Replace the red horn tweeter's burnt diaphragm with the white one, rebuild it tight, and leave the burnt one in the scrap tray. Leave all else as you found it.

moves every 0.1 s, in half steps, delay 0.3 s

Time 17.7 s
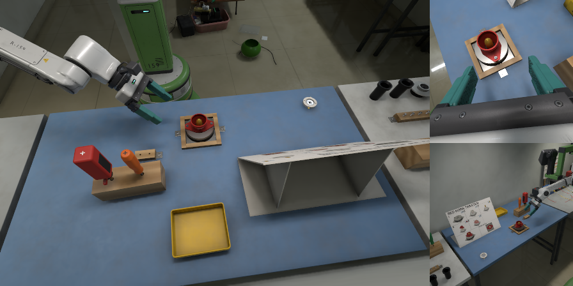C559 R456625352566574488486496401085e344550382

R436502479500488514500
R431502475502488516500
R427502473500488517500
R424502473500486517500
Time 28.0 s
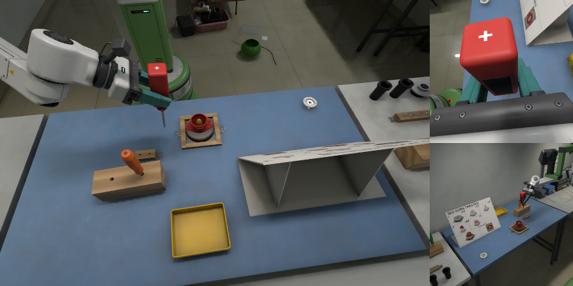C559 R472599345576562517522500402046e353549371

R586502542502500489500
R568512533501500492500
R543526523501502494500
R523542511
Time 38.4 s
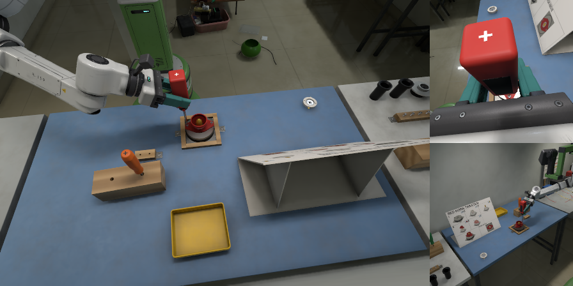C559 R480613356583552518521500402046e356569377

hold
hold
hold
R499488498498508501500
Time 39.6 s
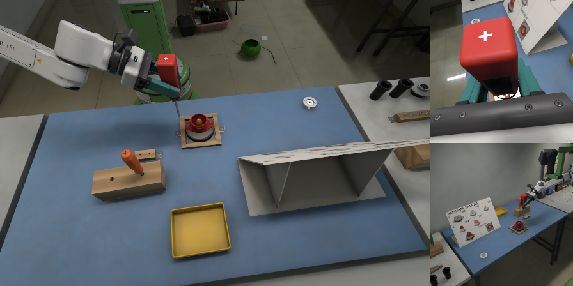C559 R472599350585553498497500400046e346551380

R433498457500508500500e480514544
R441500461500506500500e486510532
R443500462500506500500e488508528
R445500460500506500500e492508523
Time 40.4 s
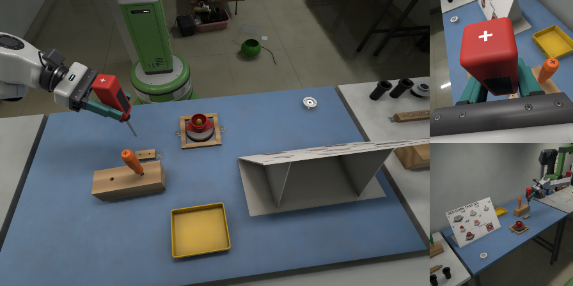C559 R443598331584553487485500401046e337557398

R453498433500512500500e505502489
R467498425500512500500e513502474
R483500421498510501500e519502462
R497512426498508501500e525506455
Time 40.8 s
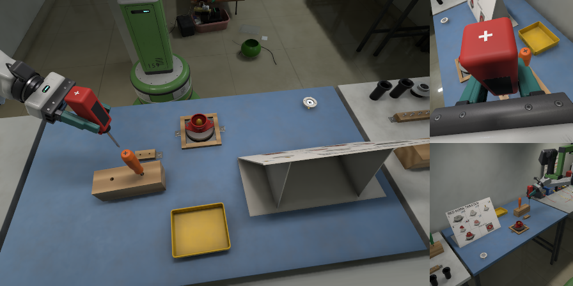C559 R433598319583553482479500402046e338558398

R500522438500506500500
R502518464
R501506487
hold
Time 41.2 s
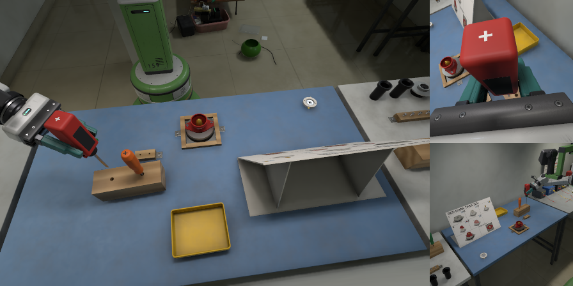C559 R431601304582553478473500404046e342560389

hold
R500506500499500498500
R502512499497500500500
R500518500
R500520500
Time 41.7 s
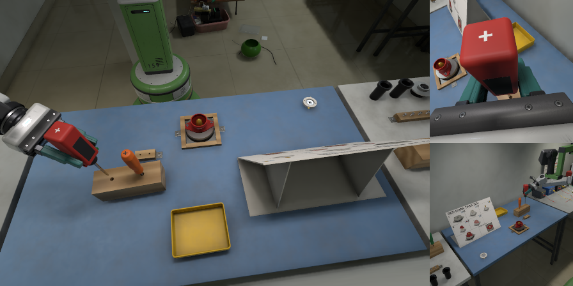C559 R431602303582553477473500404046e344561389

R500522500
R500520500
R498524501
R498528501
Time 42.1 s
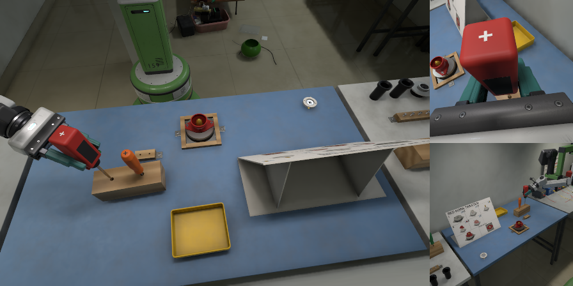C559 R431606302582552476473499404046e345564389

R501536502
R501540502
R500542500
R500540500
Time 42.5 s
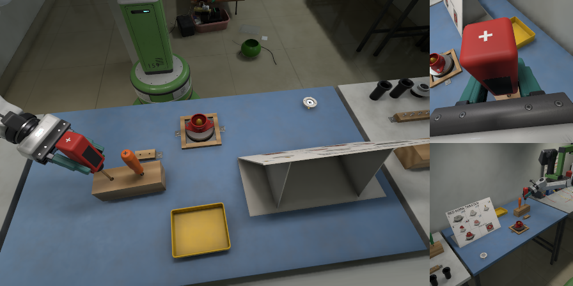C559 R431612302582552476473499404046e346569389

R500532500
R500520503
R498508501
hold
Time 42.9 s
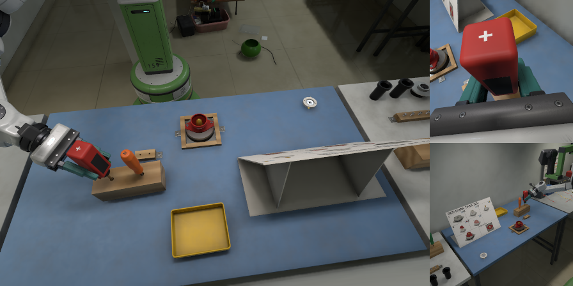C559 R431621302582552476473499404046e349574390

hold
hold
hold
R500500500500500500516
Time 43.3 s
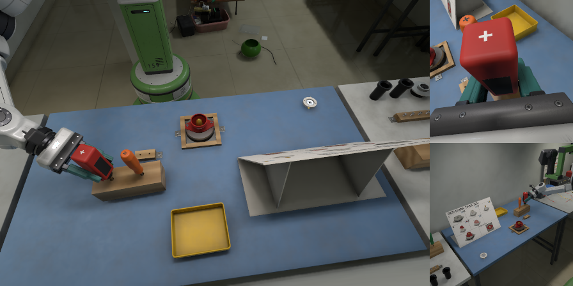C559 R431623302582552476473499404046e349575390

hold
hold
R501498502
hold
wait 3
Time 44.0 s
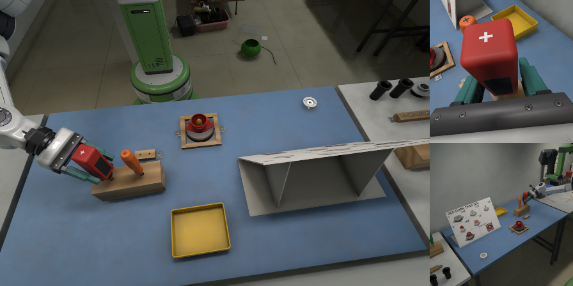C559 R431623302582552476473499404062e349575390

R464500511500500500512
R429500524
R413504540502498506500
R426510555505494514500
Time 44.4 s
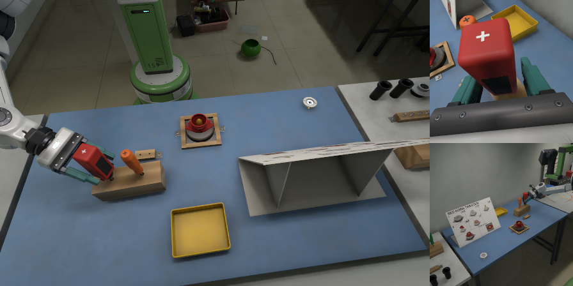C559 R429623303582552477473499404062e348575391

R444516569507490524500e457442533
R467516578509490530500
R502516582510492535500
R532514583510498535500
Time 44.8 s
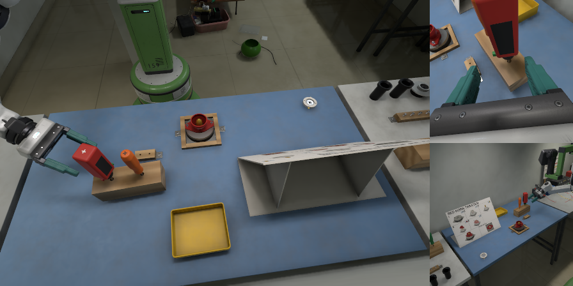C559 R413625314577561481476499403074e340569401

R553510575508500536500
R562506564507500534500
R573504554506502525500
R581504548505504514500
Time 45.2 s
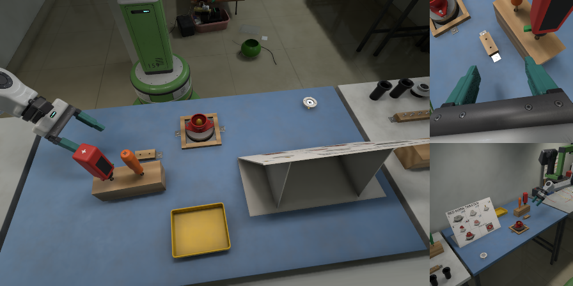C559 R416628329562577486479500402074e335555401

R593502545501508502500
R602502540498508494500e549486431
R594502532497508490500
R578504523499508491500
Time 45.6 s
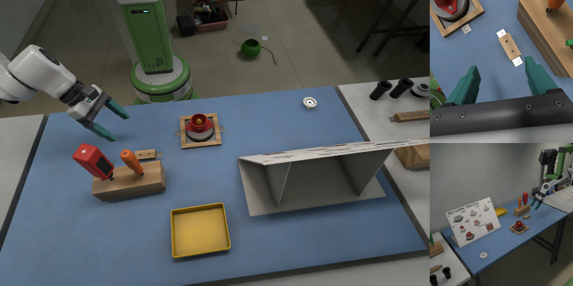C559 R432630340549586488477500403074e342535383

R568504520498506494500
R570504519498506494500
R584504522497506492500
R603504525496508488500
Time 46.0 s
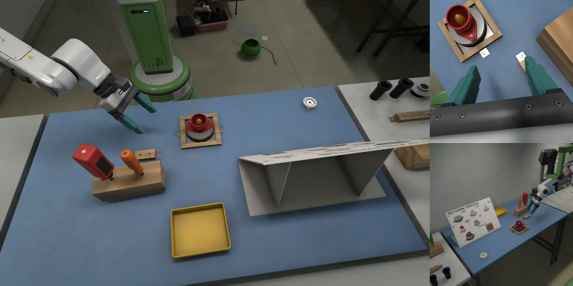C559 R451630347554583484472499404074e351535372

R612504526496510488500
R606506525496512488500
R587510522495510489500
R565516515496506491500
